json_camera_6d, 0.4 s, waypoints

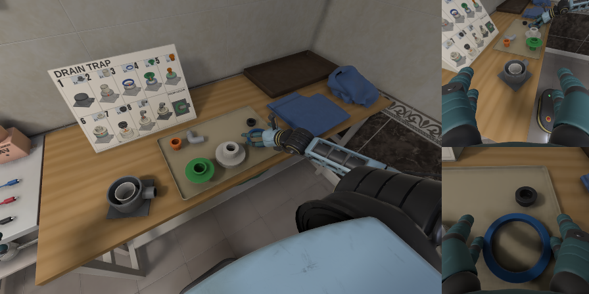R 157 -56 756, -38 -18 91, 88 -37 30, 112, tips 19 -66 131, 19 66 131, -19 60 130, -19 -56 131. L -431 130 331, 60 -22 77, 73 53 -42, 112, tips 19 66 131, 19 -66 131, -19 -66 131, -19 66 131. Base. Head -32 52. Camera 1389, 0 -62 -78
{"right": {"position": [0.157, -0.056, 0.756], "rotation": [-0.284, -0.910, -0.303, 0.880, -0.373, 0.295], "gripper": 0.112, "thumb": [0.019, -0.066, 0.131], "index": [0.019, 0.066, 0.131], "middle": [-0.019, 0.060, 0.130], "ring": [-0.019, -0.056, 0.131]}, "left": {"position": [-0.431, 0.130, 0.331], "rotation": [0.321, -0.817, -0.478, 0.734, 0.534, -0.420], "gripper": 0.112, "thumb": [0.019, 0.066, 0.131], "index": [0.019, -0.066, 0.131], "middle": [-0.019, -0.066, 0.131], "ring": [-0.019, 0.066, 0.131]}, "base": [0.000, 0.000, 0.000], "head": [-0.554, 0.901]}

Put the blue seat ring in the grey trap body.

{"right": {"position": [0.155, -0.083, 0.721], "rotation": [-0.325, -0.896, -0.304, 0.848, -0.418, 0.325], "gripper": 0.112, "thumb": [0.019, -0.065, 0.131], "index": [0.019, 0.066, 0.131], "middle": [-0.019, 0.049, 0.132], "ring": [-0.019, -0.045, 0.133]}, "left": {"position": [-0.430, 0.130, 0.331], "rotation": [0.321, -0.817, -0.478, 0.734, 0.534, -0.420], "gripper": 0.112, "thumb": [0.019, 0.066, 0.131], "index": [0.019, -0.066, 0.131], "middle": [-0.019, -0.066, 0.131], "ring": [-0.019, 0.066, 0.131]}, "base": [0.000, 0.000, 0.000], "head": [-0.554, 0.901]}
